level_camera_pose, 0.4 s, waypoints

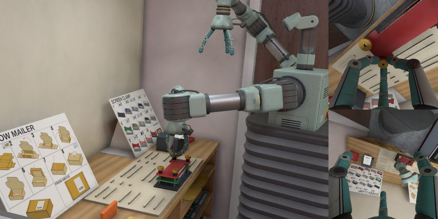R 244 65 1636, 0 100 0, -53 0 -85, 142, tips 0 -82 147, 71 41 147, -71 41 147. L 71 488 1487, -1 100 0, -44 -1 -90, 19, tips 0 17 144, 14 -10 144, -17 -8 145. Base. Camera 577, 1 20 98, 100 -6 0
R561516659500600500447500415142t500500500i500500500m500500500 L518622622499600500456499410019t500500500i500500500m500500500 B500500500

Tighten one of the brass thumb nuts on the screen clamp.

L517622622500600500400500491004t500495498i494508495m513502494
